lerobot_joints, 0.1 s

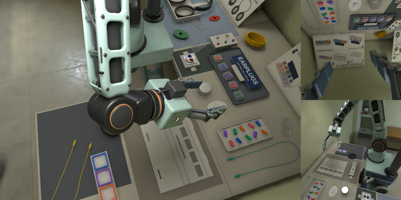R joints 13 17 -1 121 54 83 30, 374 145 1091, -15 86 -49, -96 -24 -13, 86. Torso joints 351. Base. Camera 579 -82 1561, -44 15 -88, 27 96 3
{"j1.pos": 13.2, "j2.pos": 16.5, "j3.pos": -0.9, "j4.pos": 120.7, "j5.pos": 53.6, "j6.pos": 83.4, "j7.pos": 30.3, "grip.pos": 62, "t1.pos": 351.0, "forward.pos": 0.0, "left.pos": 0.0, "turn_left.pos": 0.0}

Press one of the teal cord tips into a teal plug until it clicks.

{"j1.pos": 9.1, "j2.pos": 17.7, "j3.pos": 1.4, "j4.pos": 114.5, "j5.pos": 46.5, "j6.pos": 81.8, "j7.pos": 28.6, "grip.pos": 39, "t1.pos": 351.0, "forward.pos": 0.0, "left.pos": 0.0, "turn_left.pos": 0.0}
